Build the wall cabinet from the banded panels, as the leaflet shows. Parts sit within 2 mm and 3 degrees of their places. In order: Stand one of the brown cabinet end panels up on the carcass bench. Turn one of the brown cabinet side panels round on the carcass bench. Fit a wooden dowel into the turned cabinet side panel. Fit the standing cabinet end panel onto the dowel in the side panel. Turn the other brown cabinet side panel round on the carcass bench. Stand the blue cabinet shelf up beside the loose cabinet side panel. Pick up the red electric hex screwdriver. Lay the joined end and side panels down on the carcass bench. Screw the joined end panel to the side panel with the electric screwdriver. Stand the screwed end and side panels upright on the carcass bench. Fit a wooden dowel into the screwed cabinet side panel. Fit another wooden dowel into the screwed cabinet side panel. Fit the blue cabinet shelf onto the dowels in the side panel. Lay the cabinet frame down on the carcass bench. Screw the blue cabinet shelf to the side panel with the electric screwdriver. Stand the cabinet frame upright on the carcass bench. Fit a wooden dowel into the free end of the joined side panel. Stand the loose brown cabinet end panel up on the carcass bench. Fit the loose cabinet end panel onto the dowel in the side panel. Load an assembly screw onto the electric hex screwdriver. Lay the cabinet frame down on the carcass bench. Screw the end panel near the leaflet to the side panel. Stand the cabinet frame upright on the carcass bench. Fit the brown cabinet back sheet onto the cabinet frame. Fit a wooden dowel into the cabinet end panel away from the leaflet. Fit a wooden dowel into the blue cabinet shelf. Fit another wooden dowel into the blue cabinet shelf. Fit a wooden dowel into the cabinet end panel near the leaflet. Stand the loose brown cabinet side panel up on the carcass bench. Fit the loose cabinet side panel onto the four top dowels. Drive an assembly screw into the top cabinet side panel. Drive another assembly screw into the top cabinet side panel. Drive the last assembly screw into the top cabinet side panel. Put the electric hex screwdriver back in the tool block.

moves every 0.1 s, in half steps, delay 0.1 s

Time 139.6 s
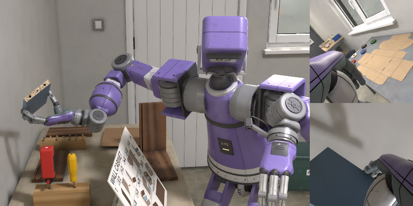C517 R394612613432430521433547442096t514490623i522607623m505608623r488607622e469594672 L557619444491597476533526591034t515478624i521429625m504429625r487429621e642600491

R510504527528520516500
R507504525526518517500
R508502527526518517500t499520502i499479504r500491502
R510502527528520516500
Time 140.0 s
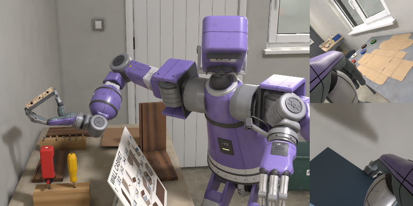C517 R396612618444418513421548463096t514490623i521607623m505608623r488607622e468594670 L557619444491597476533526591034t515478624i521429625m504429625r487429621e642600491

R510502527528520514500
R509502525528518514500
R509506525528514516500
R509512519530510516500
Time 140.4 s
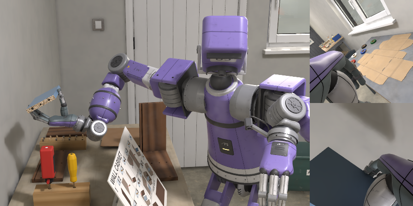C517 R399613624456410501411544486096t514490623i521607623m505607623r488607622e466594669 L557619444491597476533526591034t515478624i521429625m504429625r487429621e642600491

R508518515532508516500e491506493
R507522509532502516500e491510493
R506528503532496514500
R506532499532492512500
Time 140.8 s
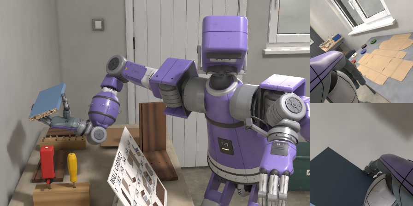C517 R401617626467408481406534500096t514490623i521607623m505607623r487607622e464595668 L557619444491597476533526591034t515478624i521429625m504429625r487429621e642600491

R503532496534492510500
R505534495536490509500
R505534495534488510500
R505534493534488512500
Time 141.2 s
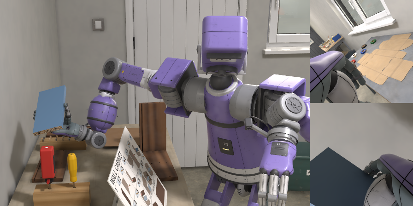C517 R403624625477414456403525501096t514490623i521607623m505607623r487607622e461596665 L557619444491597476533526591034t515478624i521429625m504429625r487429621e642600491

R505532493532490512500
R505534493534490510500
R503532492534490510500
R503532494534490510500
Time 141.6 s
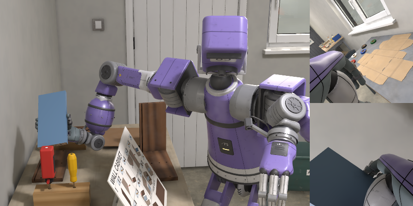C517 R404633622488427433401517498096t514490623i521607623m505607623r487607622e458598662 L557619444491597476533526591034t515478624i521429625m504429625r487429621e642600491

R505532493534490510500
R505532491534490512500
R505532491536490511500
R505530491534490510500
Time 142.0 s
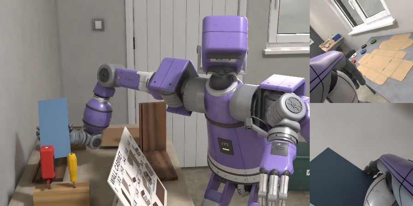C517 R406641620500446416401510494096t514490623i521607623m505607623r487607622e456600660 L557619444491597476533526591034t515478624i521429625m504429625r487429621e642600491

R505530491534488510500
R505532491534488512500
R505532491534490512500
R505530489534490510500
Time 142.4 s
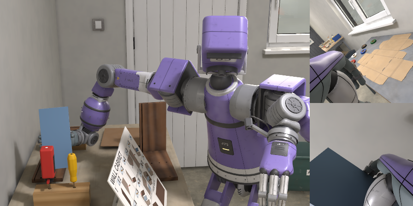C517 R407649618511470405401504487096t514490623i521607623m505607623r487607622e456600659 L557619444491597476533526591034t515478624i521429625m504429625r487429621e642600491

R505532491534490510500
R505544491527492508500
R503554494519494506500
R501554496512496502500
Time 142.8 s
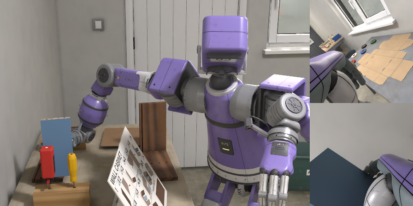C517 R409658615520495402402501480096t514490623i521607623m505607623r487607622e456600659 L557619444491597476533526591034t515478624i521429625m504429625r487429621e642600491

R500540498
R500522500
hold
hold
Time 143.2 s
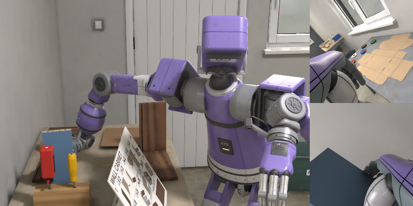C517 R409668615522500402402501478096t514490623i521607623m505607623r487607622e453606655 L557619444491597476533526591034t515478624i521429625m504429625r487429621e642600491

Rt498520503i500478505m499494501r501490502
E499500
E488497
Rt500522503i500481503r501493502 E467491
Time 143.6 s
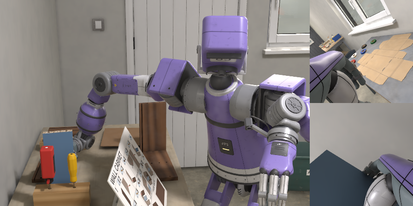C517 R409668615521500402402501479096t512487622i521605624m504606624r487605622e453606655 L557619444491597476533526591034t515478624i521429625m504429625r487429621e642600491

E438483
E409476
Rt502522503m501496500 E382469
E362464
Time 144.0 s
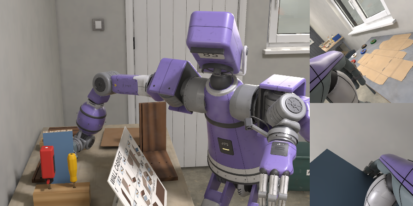C517 R409668615521500402402501479096t512488622i521605623m504606624r488606622e453606655 L557619444491597476533526591034t515478624i521429625m504429625r487429621e642600491

E345459
E336457
R500498500499500501500 E334456
E340458
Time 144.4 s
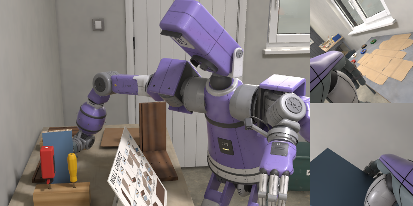C517 R409668615521500402402501479096t513489623i521606623m504607624r488606622e453606655 L557619444491597476533526591034t515478624i521429625m504429625r487429621e642600491

E350460
Rt501521503i499480504m500495501r500491502 E368465
E392471
E421479
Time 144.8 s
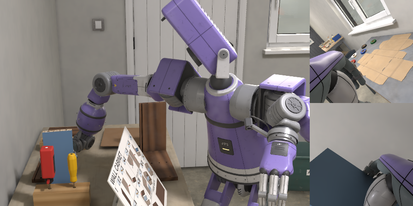C517 R409668615521500402402500479096t513488623i521606623m504607624r487606622e452606655 L557619444491597476533526591034t515478624i521429625m504429625r487429621e642600491

E452487
hold
hold
hold
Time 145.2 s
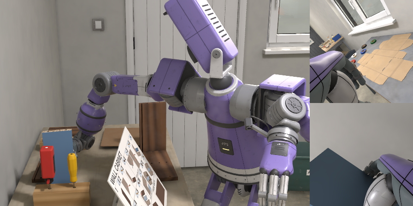C517 R409668615521500402402500479096t514488623i521606623m504606624r487606622e452606655 L557619444491597476533526591034t515478624i521429625m504429625r487429621e642600491

hold
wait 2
R503508501
R503514501497498499500
hold
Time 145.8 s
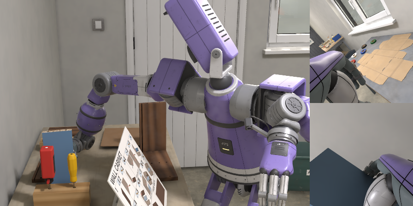C517 R409668615521500402402500479096t514488623i521606623m504606624r487606622e452607654 L557619444491597476533526591034t515478624i521429625m504429625r487429621e642600491

hold
R501500502
hold
hold
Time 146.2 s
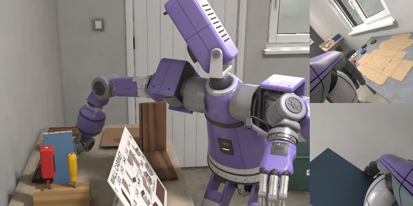C517 R409669615522499403403500478096t514488623i521606623m504606624r487606622e452609653 L557619444491597476533526591034t515478624i521429625m504429625r487429621e642600491

R500502500
R500506500498502501500
R500508500
R500508500
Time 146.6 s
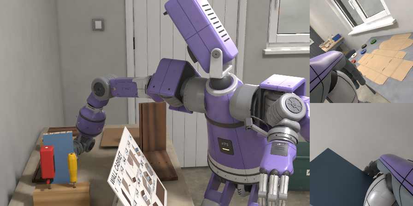C517 R409670615522498402402500478096t514488623i521606623m504606624r487606622e451610652 L557619444491597476533526591034t515478624i521429625m504429625r487429621e642600491

R500498500
Rt497522503m500496500
hold
hold
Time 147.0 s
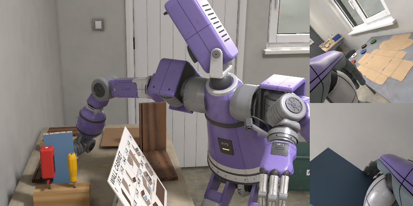C517 R409670615521498402402500479096t515488623i521606623m504606624r487605622e451610652 L557619444491597476533526591034t515478624i521429625m504429625r487429621e642600491

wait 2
Rt498515503i500486504m500497501r501495501
R500500500t500504501i500496501m500499500r500498500
Rt501500500i500501500m500501500r500501500
Rt500499500i500501499m500502499r500502499
Rt500499500i500502499m500502499r500502499
Rt500499500i500502498m500503498r500502499
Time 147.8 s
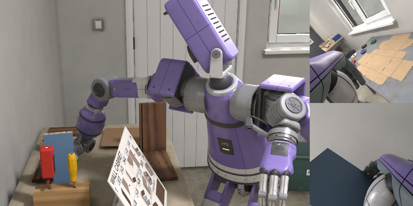C517 R409670615521498402402500479096t514486622i521608623m504608623r487607622e451610652 L557619444491597476533526591034t515478624i521429625m504429625r487429621e642600491

Rt501496498i500507495m500507496r500506497
Rt501489493i500510493m500510494r500508495
Rt501492495i500508495m500507496
Rt500497497i500503499m500503499r500504497
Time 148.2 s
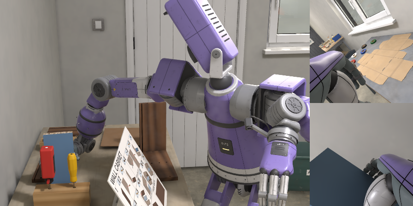C517 R409670615521498402402500479096t515480620i521614618m504615619r487613618e451610652 L557619444491597476533526591034t515478624i521429625m504429625r487429621e642600491

Rt501501500i500499502m500499502
Ri500498502
Rt500500501
Ri500499501
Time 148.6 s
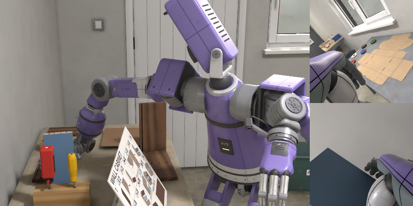C517 R409670615521498402402500479096t516477617i521617617m504617619r487617616e451610652 L557619444491597476533526591034t515478624i521429625m504429625r487429621e642600491

Rt499500500
hold
hold
R496500517
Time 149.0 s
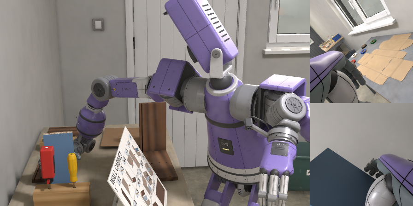C517 R409670615521498402402500479096t515477617i521616618m504617619r487617615e451610652 L557619444491597476533526591034t515478624i521429625m504429625r487429621e642600491

R491500536
R489494548
R490482549
R492456540
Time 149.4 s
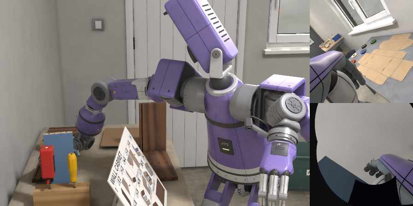C517 R407669624521498402402500479096t515477617i521616618m504617619r487617615e451612652 L557619444491597476533526591034t515478624i521429625m504429625r487429621e642600491

R494436528
R496438521
R497456514
R498478505
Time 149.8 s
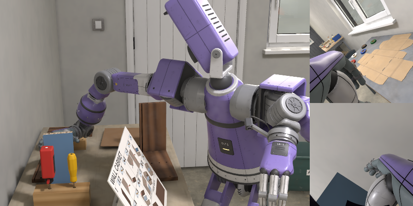C517 R406657629521498402402500479096t515477617i521616618m504617619r487617615e454604656 L557619444491597476533526591034t515478624i521429625m504429625r487429621e642600491

hold
R500500500
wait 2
Rt500501501i500499501m500499500
Rt500504503i500495503m500497502r500498501
Rt500508505i500492505m500493504r500495503
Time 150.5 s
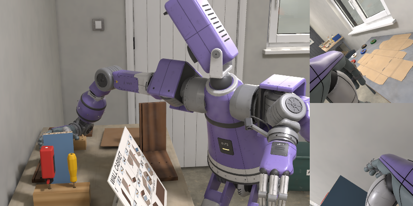C517 R406656630521498402402500479096t515477617i521616619m504616619r487617615e454602657 L557619444491597476533526591034t515478624i521429625m504429625r487429621e642600491

Rt500509504i500492504m500492505r500492505
Ri500494503m500493504r500492505
hold
hold
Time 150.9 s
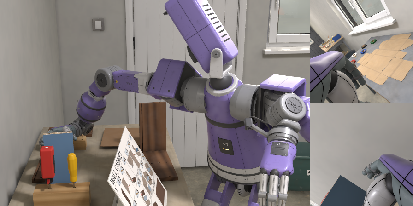C517 R406656630521498402402500479096t515486622i521607624m504608624r487609620e454602657 L557619444491597476533526591034t515478624i521429625m504429625r487429621e642600491

hold
hold
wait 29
R493490503495506498500t500509502i500498501m500498500r500498500
R483478505490516496500t500514502i500493501m500492500r500492500
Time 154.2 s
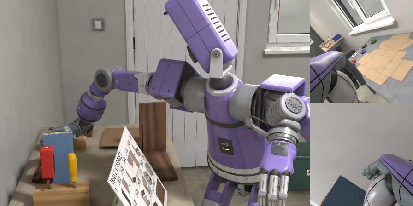C517 R406656630521498402402500479096t515487622i521606624m504606625r487607622e454602657 L557619444491597476533526591034t515478624i521429625m504429625r487429621e642600491

R477468507487522494500t500517501i500489501m500488500r500488500
R473462507484526492500t500512500i500487500m500488500r500488500
R471458508479528491500t500504500i500489500m500488500r500488500
R471458508480528493500i501500500m500499500r500495500
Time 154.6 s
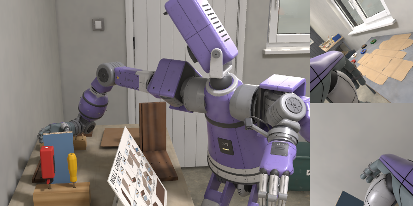C517 R400649631506487401400503494074t515505624i521594625m504595625r487595622e456597660 L557619444491597476533526591034t515478624i521429625m504429625r487429621e642600491

R470458506482528492500t501515500i500494501m500497500r500495500
R470458506481530490500t500502500i500497500m500498500r500498500
R470458506479530491500t500499500m500495500r500497500
R470458506480528493500t500498500i500501500m500499500r500499500
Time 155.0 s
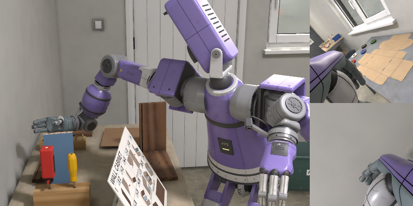C517 R393639633483473405402510515059t515514625i521586626m504589625r487587622e460590663 L557619444491597476533526591034t515478624i521429625m504429625r487429621e642600491

R470460506482528492500t500498500i500499500m500498500
R472460505482528492500
R477468503487522494500e524484516
R484478502491514495500m500499500e515492511
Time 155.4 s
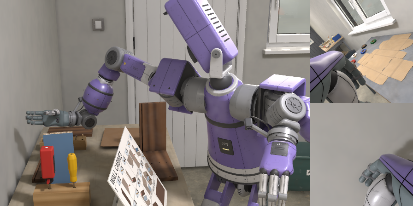C517 R385629634462461416408519533062t515509625i521586626m504586625r487586622e465584666 L557619444491597476533526591034t515478624i521429625m504429625r487429621e642600491

R492488501495508498500
hold
hold
hold
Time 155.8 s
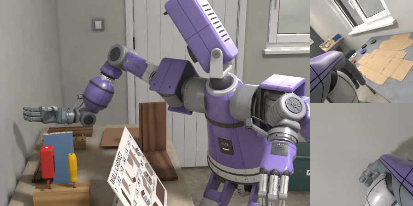C517 R383626635455459421411523539062t515509625i521585626m504586625r487586622e467583667 L557619444491597476533526591034t515478624i521429625m504429625r487429621e642600491

B499499496
B494495484
B488490467
B483486452
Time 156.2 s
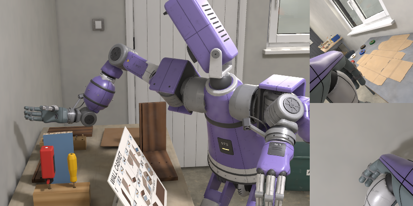C517 R384626639454459422411522541062t515509625i521585626m504585625r487586622e468583670 L554619445490597477535525590034t515478624i521429625m504429625r487429621e640600491

B479483441
B477481436
B477481436
B478483440
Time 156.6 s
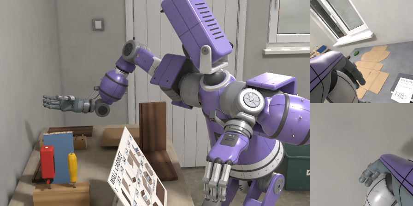C517 R393626681441459430419522555062t515509625i521585626m504585625r487586622e481583697 L528619461487597478549526583034t515478624i521429625m504429625r487429621e620600491

B483486452
B488490466
B494495482
hold
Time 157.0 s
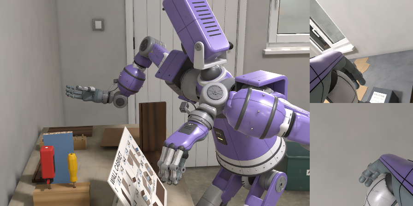C517 R408626717431459440429522567062t515509625i521585626m504585625r487586622e497583719 L508619479483597480561526575034t515478624i521429625m504429625r487429621e603600494

hold
hold
hold
hold
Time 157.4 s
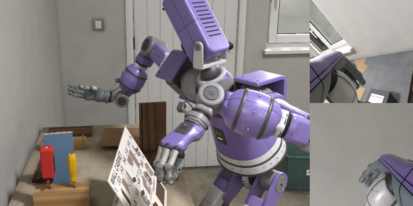C517 R408626718431459441429522567062t515509625i521585626m504585625r487586622e498583720 L507619479483597481562526574034t515478624i521429625m504429625r487429621e602600494

hold
hold
R501506507490504501500
R503512516480508505500
